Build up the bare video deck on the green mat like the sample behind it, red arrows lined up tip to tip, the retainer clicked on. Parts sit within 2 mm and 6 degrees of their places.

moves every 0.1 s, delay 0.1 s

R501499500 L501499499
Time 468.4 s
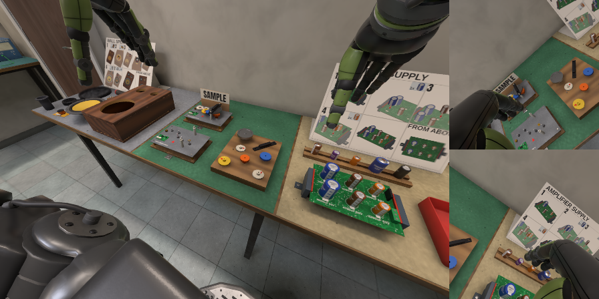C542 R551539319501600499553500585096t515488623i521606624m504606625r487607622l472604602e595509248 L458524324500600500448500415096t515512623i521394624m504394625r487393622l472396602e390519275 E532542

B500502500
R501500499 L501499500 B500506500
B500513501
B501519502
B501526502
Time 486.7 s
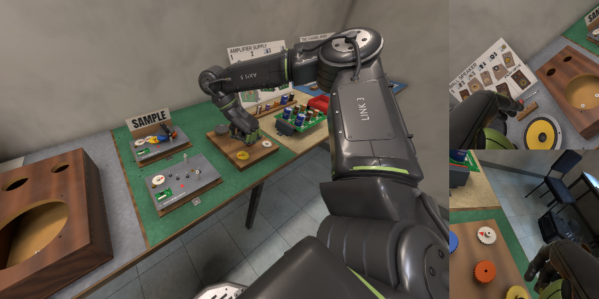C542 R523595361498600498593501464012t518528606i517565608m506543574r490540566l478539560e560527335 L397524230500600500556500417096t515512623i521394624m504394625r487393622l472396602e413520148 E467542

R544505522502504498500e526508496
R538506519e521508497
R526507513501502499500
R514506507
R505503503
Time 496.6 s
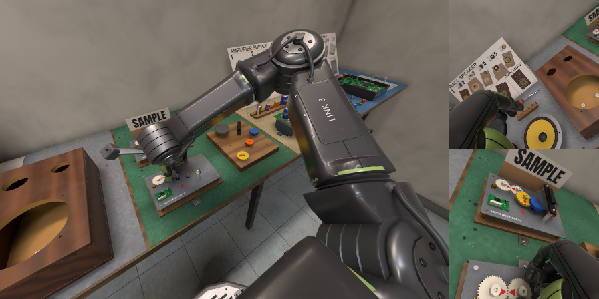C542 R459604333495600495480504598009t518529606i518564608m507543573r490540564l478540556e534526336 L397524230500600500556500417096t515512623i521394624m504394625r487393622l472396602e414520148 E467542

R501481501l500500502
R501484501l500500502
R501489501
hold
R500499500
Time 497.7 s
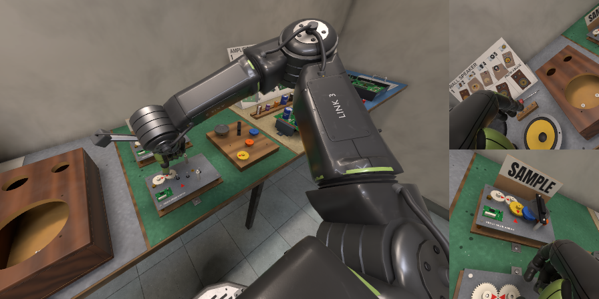C542 R459596333495600495481504598016t518526612i517571616m506543582r490540566l478540559e536523335 L397524230500600500556500417096t515512623i521394624m504394625r487393622l472396602e413520148 E467542

Rt498464512i504533509m499549543
Rt498473503i506522501m500557527
Rt498486498i505510498m502534508
R501499501i503503499m502518500
Rt499498499
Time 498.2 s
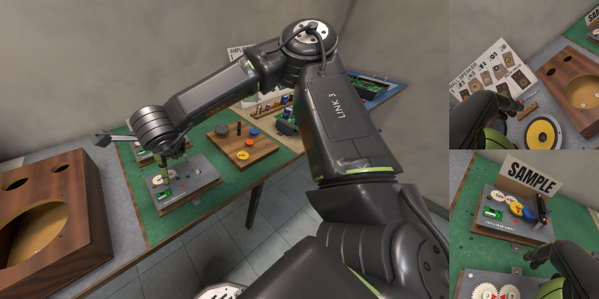C542 R459596333495600495481504598096t516489623i524605624m506602626r490540566l478540559e536523335 L397524230500600500556500417096t515512623i521394624m504394625r487393622l472396602e413520148 E467542

hold
R502496501500501500500t499515501i500489501m500489500
R504489502500504500500t500517501i500485501
R511483504500512500500t500515501i500487501m500489500e504487493
R519482506500522500500t500512500i500489500m500488500
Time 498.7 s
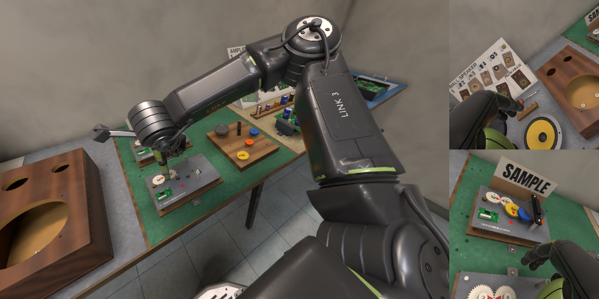C542 R461592334494600496489504599074t515504624i524592625m506594625r490540566l478540559e537520333 L397524230500600500556500417096t515512623i521394624m504394625r487393622l472396602e414519148 E467542

R525486508500529499500i500490500m500488500
R526491510500531499500t500504500i500501500m500500499
R526495510500532498500t500509500i500499500m500499500r500500499l501500499
R526497510500532498500t500501500i500498500m500498500r499500500l501500500
R526498510500531499500t500504500i500494500m500493500r500500499l500500499
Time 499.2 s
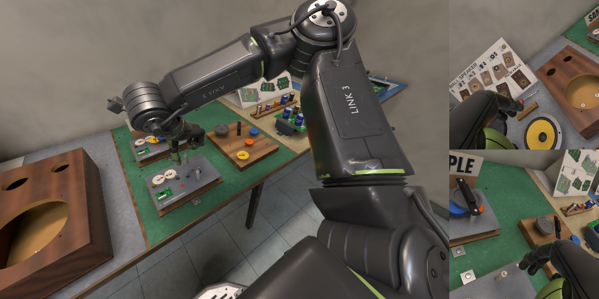C542 R475587339494600499546503589054t515515624i524584626m506585625r490540565l479540559e537517331 L397524230500600500556500417096t515512623i521394624m504394625r487393622l472396602e414519148 E467542

R527500510500531499500t500497500i500497500m500496500r500500501l500500501e501498499
R527501510500532498500
R526502510500532498500
R525503510499531499500
R525503509499531499500
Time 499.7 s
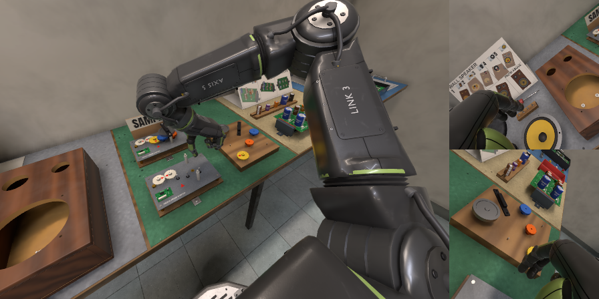C542 R489588344497600502589502547054t515513624i524581626m506582625r490540566l479539560e540518332 L397524230500600500556500417096t515512623i521394624m504394625r487393622l472396602e413520148 E467542

R526504510499531499500
R526504510499531499500e511505503
R526505510499531499500e512505502
R526505510499531499500e514507503
R526506509498531500500
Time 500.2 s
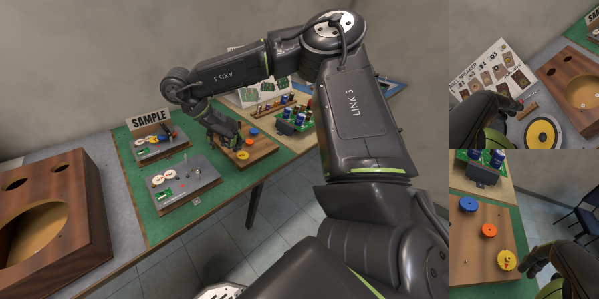C542 R503590349500600502599500488054t515513624i524581626m506582625r490540566l479539560e547521334 L397524230500600500556500417096t515512623i521394624m504394625r487393622l472396602e414519148 E467542

R526507509499531500500
R524509509499529499500
R522509509499526500500
R516508507499520500500
R511508504499512500500
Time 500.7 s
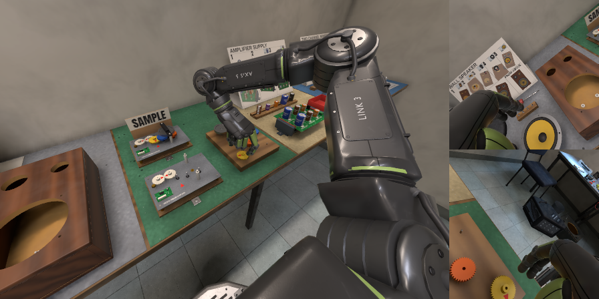C542 R515595353500600500580500440054t515513624i524581626m506582625r490540566l479539560e556527336 L397524230500600500556500417096t515512623i521394624m504394625r487393622l472396602e413519148 E467542

R505506502500506500500
hold
R500500500
R500499500500500500500
hold
R501502500
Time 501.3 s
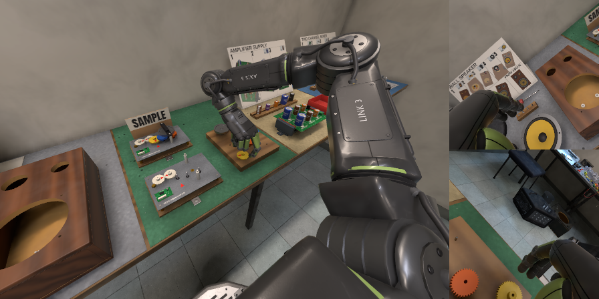C542 R517596354500600500577499436054t515513624i524581626m506582625r490540566l479539560e557528336 L397524230500600500556500417096t515512623i521394624m504394625r487393622l472396602e413519148 E467542

R501508500
R500513500
R500513501e496502502
R500510501
R500506500
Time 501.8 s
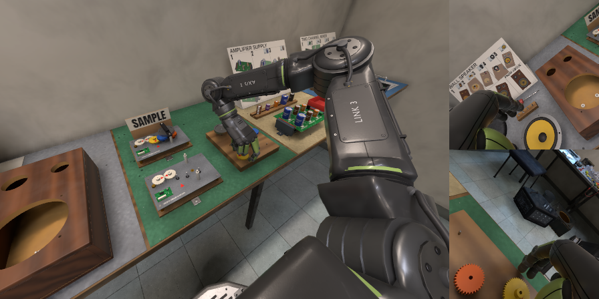C542 R517602354501600500577499436054t515513624i524581626m506582625r490540566l479539560e556530337 L397524230500600500556500417096t515512623i521394624m504394625r487393622l472396602e413519148 E467542

R500503499
R501501500
hold
hold
Rt500504500i500495500m500495500
hold
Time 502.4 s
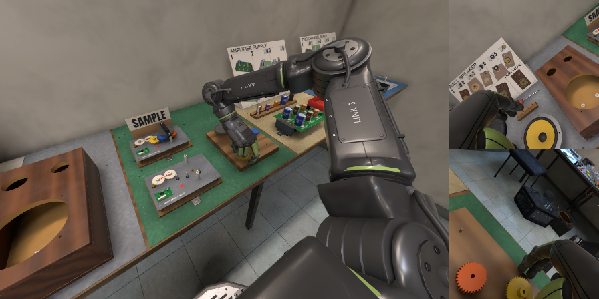C542 R517603354500600500577499436053t515513624i524581626m506581625r490540566l479539560e557530337 L397524230500600500556500417096t515512623i521394624m504394625r487393622l472396602e413519148 E467542

Rt500504500i500495500m500495500
Rt500504500i500494500m500495500
Rt500504500i500494500m500495500
Rt500504500i500494500m500495500
Rt500504500i500494500m500495500
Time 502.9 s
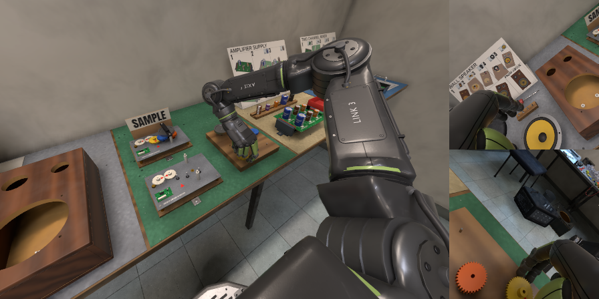C542 R517603354500600500577499436038t515519624i524572626m506573625r490540566l479539560e557530337 L397524230500600500556500417096t515512623i521394624m504394625r487393622l472396602e413519148 E467542

Rt500499500i500499500m500495500
Rt500505499i499496499m500498499r500500499l500500499
Rt501511498i499494498m500497498r500500497l500500498
Rt501514497i499493498m500496498l501500497
Rt501511498i500494499m500496499r500500497
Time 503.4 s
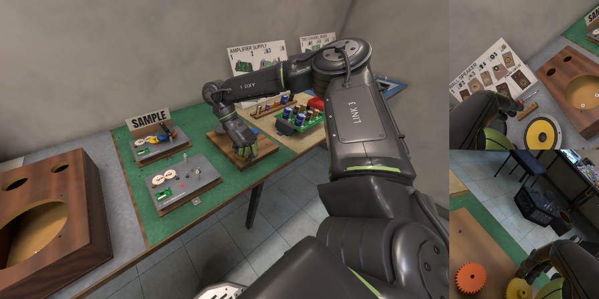C542 R517603354500600500577500436035t515520624i524570626m506571625r490540564l479540558e557530337 L397524230500600500556500417096t515512623i521394624m504394625r487393622l472396602e413519148 E467542

Rt501510499r500500497l501500498
Ri499494499r500500497l500500498
R500498500r500500497l500500498
R500495500
R500489500r500501497l500501498
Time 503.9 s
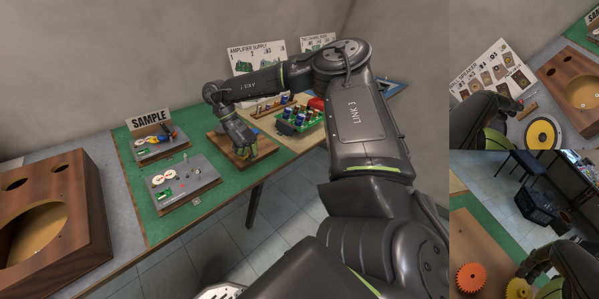C542 R517603354500600500577499436035t515520625i524570626m506571625r490540560l479540555e557530337 L397524230500600500556500417096t515512623i521394624m504394625r487393622l472396602e413519148 E467542

R500482500
R500483500
Rr499501498l500501498
hold
hold
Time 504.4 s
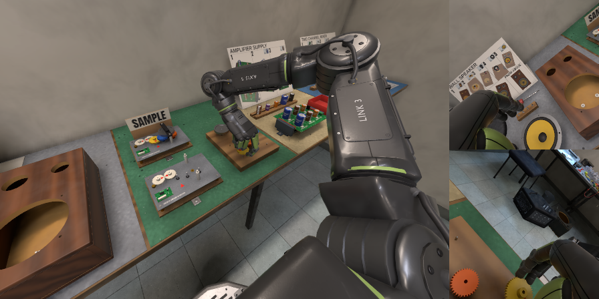C542 R517597354500600500577500436035t515520625i524570626m506571625r490541557l478541552e557528336 L397524230500600500556500417096t515512623i521394624m504394625r487393622l472396602e413519148 E467542

Rr500501499
R500498500
R498493499500497500500
R493487497500492500500
R484485492500483500500
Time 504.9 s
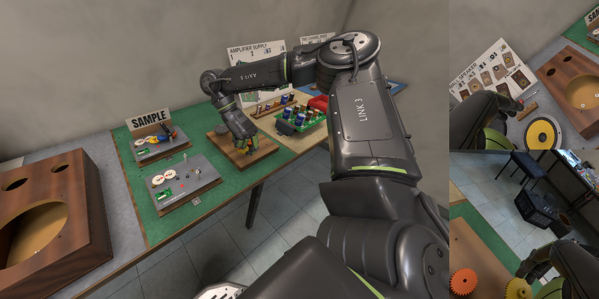C542 R515594353500600500580500440035t515520625i524570626m506571625r490542556l478542551e556526336 L397524230500600500556500417096t515512623i521394624m504394625r487393622l472396602e413519148 E467542

R475484488500474500500
R472487487500470500500e475486496
R472491487501470500500t501511498i499493499r500501500
R472494487501470500500t502513497i499492498m500495498
R472496487500469500500t502511498i499493499
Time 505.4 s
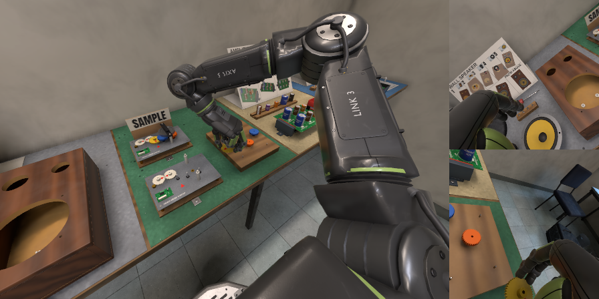C542 R501588346501600501600499491035t515521625i524570626m506571625r490543556l478542551e544520334 L397524230500600500556500417096t515512623i521394624m504394625r487393622l472396602e413520148 E467542

R472498487500469500500t501509498i499494498m500496499
R472499487500469500500
R472499487500470500500e479487489
R472500487500470501500e480483486
R473501486500470501500e483489490
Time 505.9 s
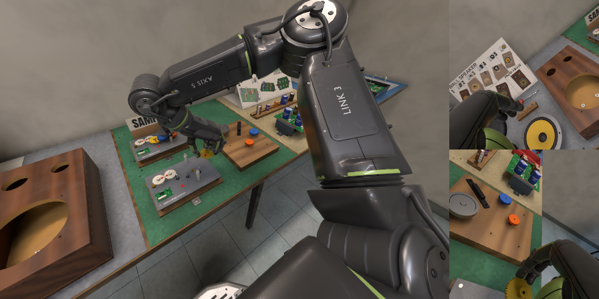C542 R485588339501600501588499548035t515520624i523570625m506570625r490543556l478542551e533515329 L397524230500600500556500417096t515512623i521394624m504394625r487393622l472396602e414519148 E467542

R473502487500470501500e486496494
R472505488500470500500e487499496
R473507488500470500500
R475509489500473501500
R480511490499477501500t500512498i500494499
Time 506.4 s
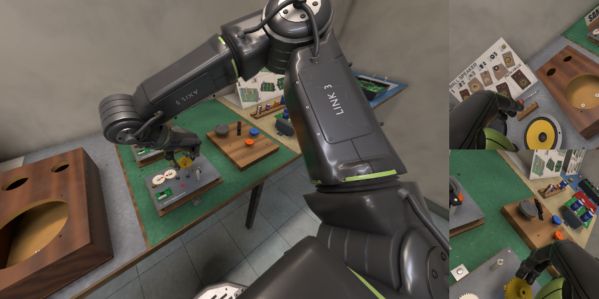C542 R469591332500600501548499588035t515520624i523570625m506570625r490543556l478542551e525515328 L397524230500600500556500417096t515512623i521394624m504394625r487393622l472396602e414519148 E467542

R487512494499485501500
R494511497500492501500t500510498
R498506499
hold
R501500501
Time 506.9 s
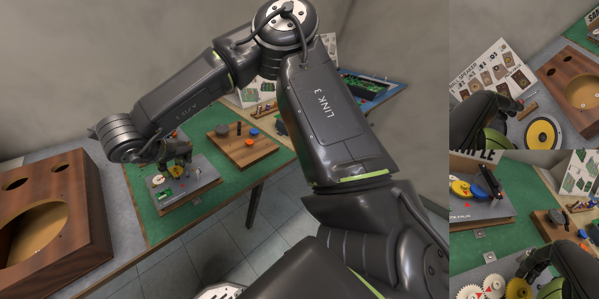C542 R465596330500600500534500594035t514520624i524570625m507570625r490543556l478542551e523517328 L397524230500600500556500417096t515512623i521394624m504394625r487393622l472396602e414519148 E467542

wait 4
R502499501t502510499
hold
R501500501
hold
hold
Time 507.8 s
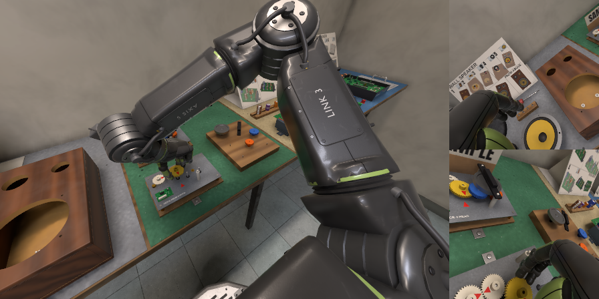C542 R466596330499600500534500594035t515520624i524570625m507570625r490543556l478542551e523517328 L397524230500600500556500417096t515512623i521394624m504394625r487393622l472396602e414519148 E467542

R500500500499500498500
R499501500499499497500
R499502500
R500502501500500499500
R501502501
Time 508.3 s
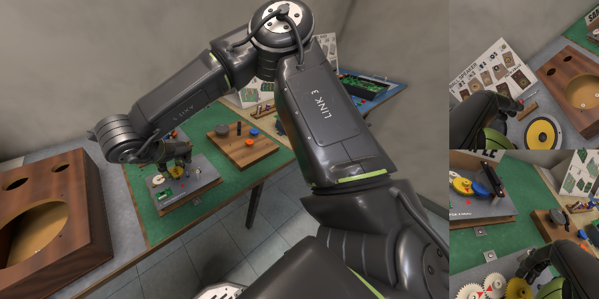C542 R465597330503600499533500594035t515520625i524570625m507570625r490543556l478542551e522518328 L397524230500600500556500417096t515512623i521394624m504394625r487393622l472396602e414519148 E467542

R501502501
R501502500
R501503500
Rt501512498
Rt501510498i499495499
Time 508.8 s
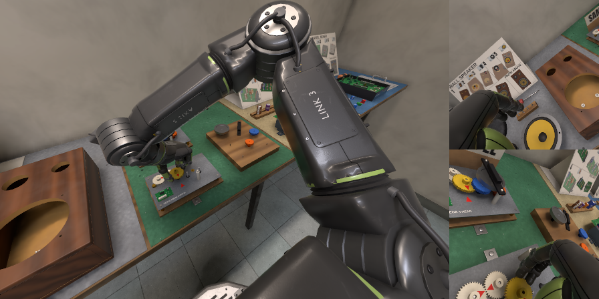C542 R465598330503600499533500594035t515520625i524570625m507570625r490543556l478542551e521518329 L397524230500600500556500417096t515512623i521394624m504394625r487393622l472396602e414519148 E467542

hold
hold
R501503501
R501506501
R501507500
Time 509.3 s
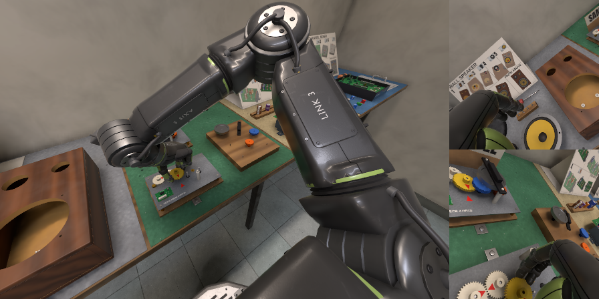C542 R465599330503600500533499594035t516520624i524570625m507570625r490543556l478542551e521519329 L397524230500600500556500417096t515512623i521394624m504394625r487393622l472396602e414519148 E467542

R501506500
R501505501
R501503501t500508499i500496499m500497499
Rt500503500i500499500m500499500
Rt500499500i500501500m500501500
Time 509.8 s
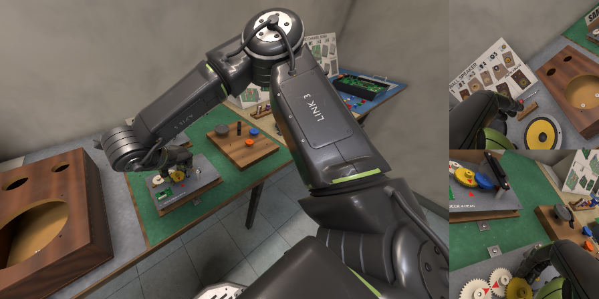C542 R465602330503600500533499594036t516519625i524571625m507571625r490543556l478542551e520520329 L397524230500600500556500417096t515512623i521394624m504394625r487393622l472396602e414519148 E467542

Rt500497500i500503500m500503500
Rt500496500i500505500m500505500
hold
Rt500499500i500504500m500504500r500499502l500499501
Rm500502500r500497504l501497503
R500498500t500501500i499500500m500501500r500498506l501498505
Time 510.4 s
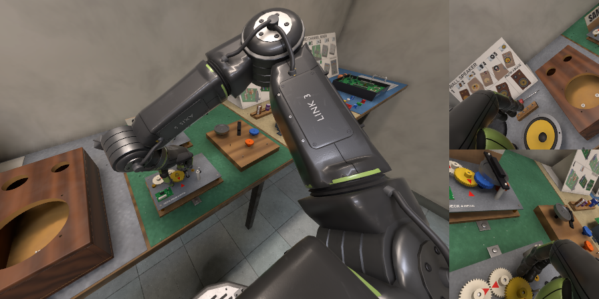C542 R465602330503600499533499594046t515516625i524577625m507577625r490542557l478541552e520520329 L397524230500600500556500417096t515512623i521394624m504394625r487393622l472396602e414519148 E467542

R500491501m500499500r500499503l500500504
R503483503500499500500i500499500r500500502l500500503
R516474511500495500500r500500502
R530468520500490501500l501499502e550484502
R541474527500487501500r500500502e565490504
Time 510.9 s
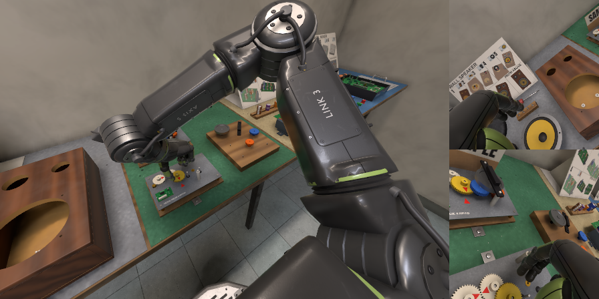C542 R470593333503600500528499596044t515517625i524576625m507576625r490540563l478539557e533515330 L397524230500600500556500417096t515512623i521394624m504394625r487393622l472396602e414519148 E467542

R546485530500485500500r500500502l500500502e570503505
R547494532500484500500r500500502e573513503
R546497532500484500500r500500502e573521498
R546500532500484500500e573533495
R547503532500484500500e570545491
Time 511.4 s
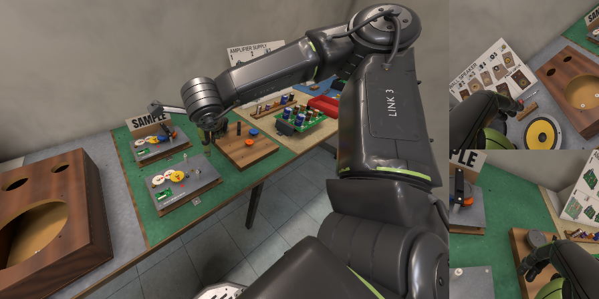C542 R494587350502600500499500600044t515517625i524576625m507576625r490540566l478539560e573524330 L397524230500600500556500417096t515512623i521394624m504394625r487393622l472396602e413520148 E467542

R548506533500484500500e565551485
R547508533500485500500e556552480
R542509529500486500500
R534511524501488500500
R523510516501492500500
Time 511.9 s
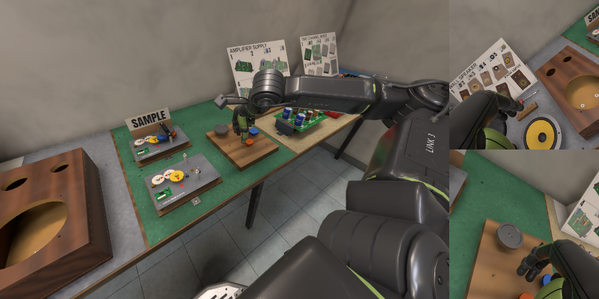C542 R518591366501600499471501596044t515517625i524576625m507576625r490540566l478539560e600549320 L397524230500600500556500417096t515512623i521394624m504394625r487393622l472396602e413519148 E467542

R512508509500496500500
R504505504
hold
hold
hold
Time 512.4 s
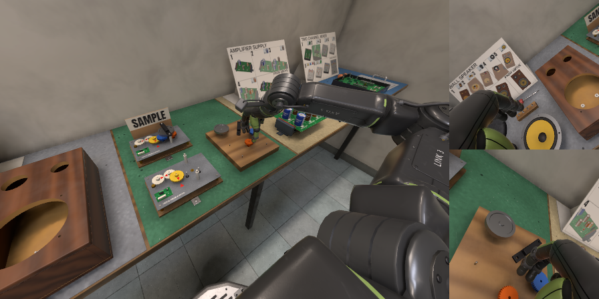C542 R524594370501600500465501594044t515517625i524576625m507576625r490540566l478539560e603552318 L397524230500600500556500417096t515512623i521394624m504394625r487393622l472396602e413519148 E467542

hold
hold
R498499500
hold
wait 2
R500506500
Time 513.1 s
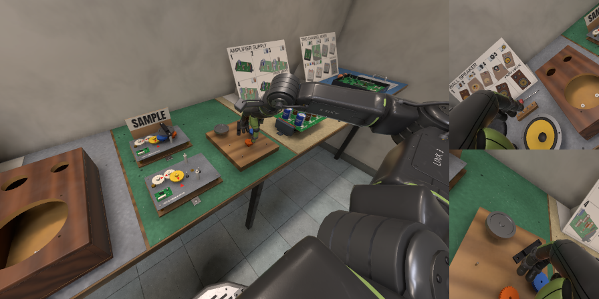C542 R523594370501600500465501594044t515517625i524576625m507576625r490540566l478539560e602552318 L397524230500600500556500417096t515512623i521394624m504394625r487393622l472396602e413519148 E467542

R500512500
R500514500
R500512500
R500509500
R499505501
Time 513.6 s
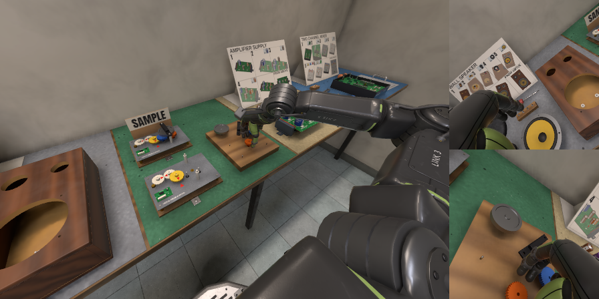C542 R523601369501600500465501594044t515517625i524576625m507576625r490540566l478539560e603553318 L397524230500600500556500417096t515512623i521394624m504394625r487393622l472396602e413519148 E467542

R499502501
hold
Rt500505500i500495500m500495500
hold
Rt499505500i500495500m500495500
Rt499505500i500495500m500495500
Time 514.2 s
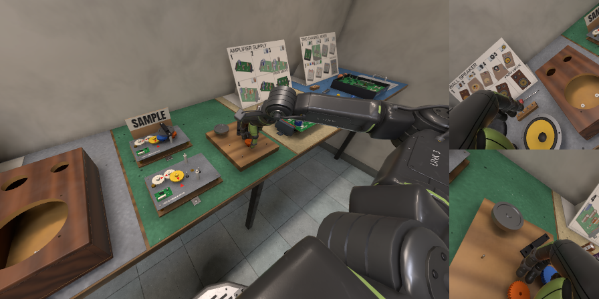C542 R523601370501600500465501594036t516521625i524572625m507572625r490540566l478539560e603553318 L397524230500600500556500417096t515512623i521394624m504394625r487393622l472396602e413519148 E467542

Rt500504500i500495500m500495500
Rt500505500i500495500m500495500
Rt500505500i500495500m500495500
Rt500500499i500495500m499500500
Rt500504499i499498499m500498499
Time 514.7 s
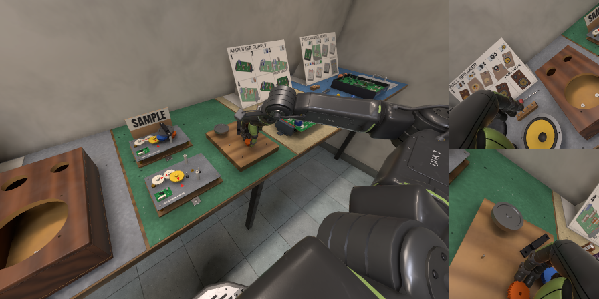C542 R523601370501600500465501594026t515525625i524565626m507566626r490540566l478539560e603553318 L397524230500600500556500417096t515512623i521394624m504394625r487393622l472396602e413519148 E467542

Rt501510498i499497499m500496498r500500498l501500499
Rt501516496i499495498m500493497r500500497l501500497
Rt501516496i499494498r500500497
Ri499493498m499492497r500500497l501500497
Rr500500497l501501497
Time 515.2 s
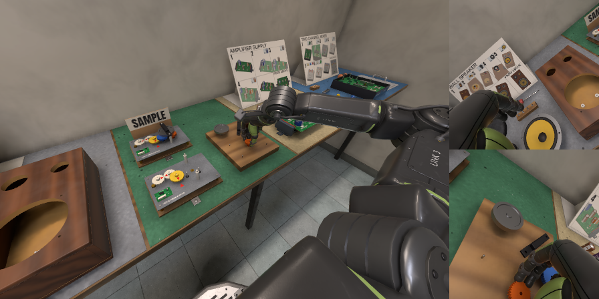C542 R523601370501600500465501594024t515526624i524565625m506566625r490540563l479539557e603553318 L397524230500600500556500417096t515512623i521394624m504394625r487393622l472396602e413519148 E467542

Rr500500497
R500497500r500500497l500500498
R500493500r500500497l500500498
R499486500
R499481501
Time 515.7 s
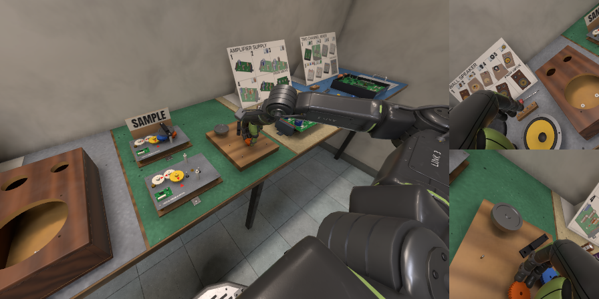C542 R523599369501600500465501594024t515526624i524565625m506566625r491540559l479540553e603553318 L397524230500600500556500417096t515512623i521394624m504394625r487393622l472396602e413519148 E467542

R499487501r499501499l500501499
hold
R500500500
Rr500501499l500501499
R499499500500499500500
R494495496500498500500
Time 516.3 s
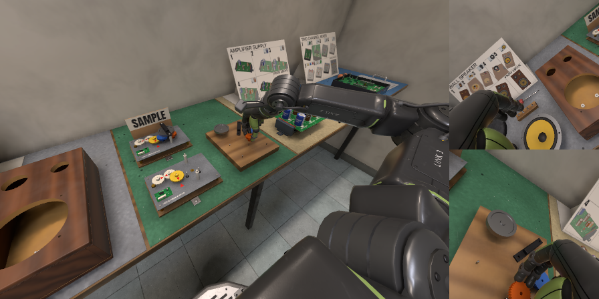C542 R523595369501600500465501594024t515526624i524564625m506566625r490541557l478541552e603552318 L397524230500600500556500417096t515512623i521394624m504394625r487393622l472396602e413519148 E467542

R487490491500496500500r500501499
R472489480500491500500
R459490469500486500500
R454493464500484499500
R453496464500484500500
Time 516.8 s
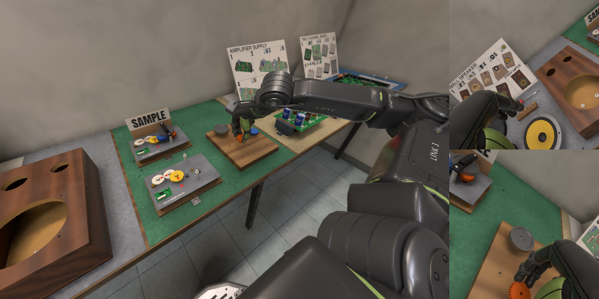C542 R509590359501600500450500587024t515526624i524564625m506566625r490542556l478541551e595545324 L397524230500600500556500417096t515512623i521394624m504394625r487393622l472396602e413519148 E467542

R453499464500483501500e471479517
R455502464500484500500e467478517
R459504468500486500500e466483516
R465506473500488501500e470488513
R476507482500491501500e479492508
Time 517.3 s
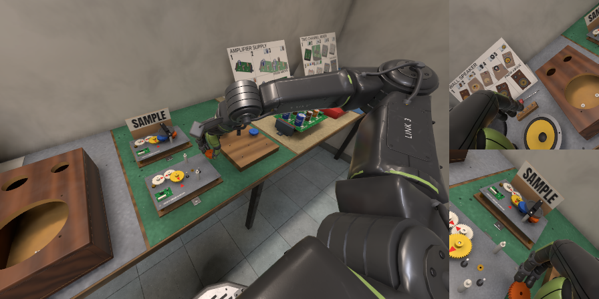C542 R486591340502600501427500569024t515526624i524564625m506566625r490542556l478541551e578535333 L397524230500600500556500417096t515512623i521394624m504394625r487393622l472396602e413519148 E467542

R487507490500495501500e487498505
R496504497
hold
R500500501
hold
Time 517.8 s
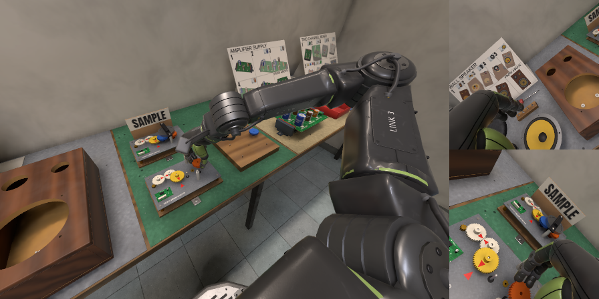C542 R480593335500600502423499564024t515526624i524564625m506566625r490542556l478541551e574535334 L397524230500600500556500417096t515512623i521394624m504394625r487393622l472396602e413519148 E467542

hold
R501501501
R501502501
R500502501
R500502501
R500502501
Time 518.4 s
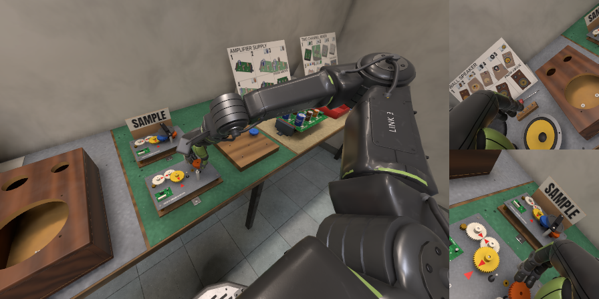C542 R480594336500600502423499564024t515526624i524564625m506566625r490542556l478541551e574535334 L397524230500600500556500417096t515512623i521394624m504394625r487393622l472396602e413519148 E467542

R500502500t500514496r500501500
R500502500
R500503501
R500502501
hold
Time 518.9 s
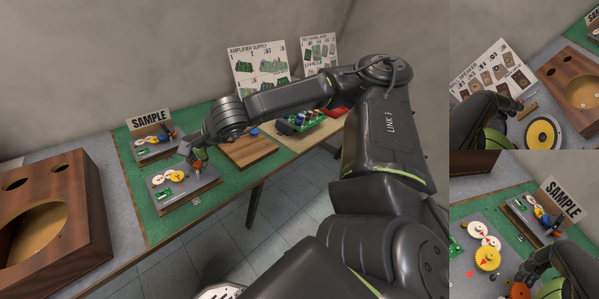C542 R480596336500600502423499564024t514526624i524564625m506566625r490543556l478541551e574536334 L397524230500600500556500417096t515512623i521394624m504394625r487393622l472396602e413519148 E467542

hold
hold
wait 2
R501499501
hold
hold
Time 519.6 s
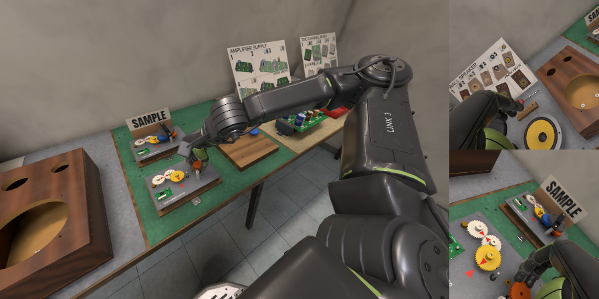C542 R481596336500600502423499564024t514526624i524564625m506566625r490543556l478541551e574536334 L397524230500600500556500417096t515512623i521394624m504394625r487393622l472396602e413519148 E467542

hold
R500504501
R500507501
R501508500
R501507500
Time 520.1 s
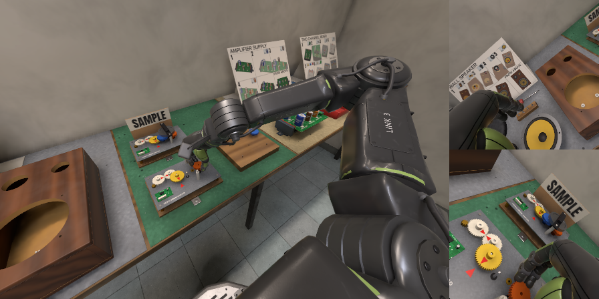C542 R480598336500600502423499564024t514526624i524564625m506566625r490543556l478541551e574537335 L397524230500600500556500417096t515512623i521394624m504394625r487393622l472396602e413519148 E467542

R500505501
R500504501t501511498i499495499m500494499
Rt500504499i500498499m500498499
Rt500499500i500501500m500501500
Rt500497500i500503500m500503500
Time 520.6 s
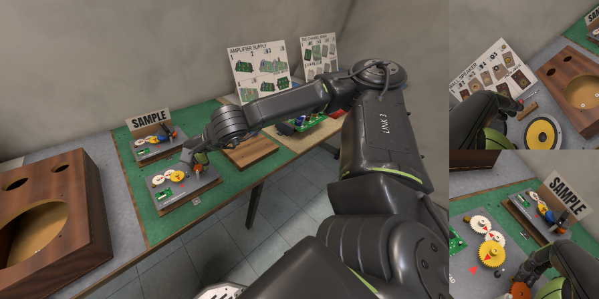C542 R480600336500600502423499564025t514525624i524565625m506566625r490543556l478541551e574538335 L397524230500600500556500417096t515512623i521394624m504394625r487393622l472396602e413519148 E467542

Rt500495500i500505500m500505500
Rt501495500i500508500m500506500r500499502l500500503
Rt501497500i500506500r500498506l500499503
Rt501500500i500503500r500499504l501498506
R500498501t500495500i500506500m500505500
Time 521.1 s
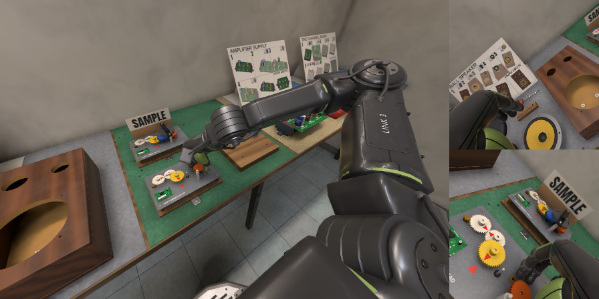C542 R481600336500600502423499564038t515520624i524573625m506573625r490541560l478541554e574538335 L397524230500600500556500417096t515512623i521394624m504394625r487393622l472396602e413519148 E467542

R501492501t500494500i500506500m500506500r500500502l500500503
R504485504500501500500l500500502
R517483517500506500500r500500502
R530485531500512500500r500500502
R537489538500515500500r500500502l500500501e531509485
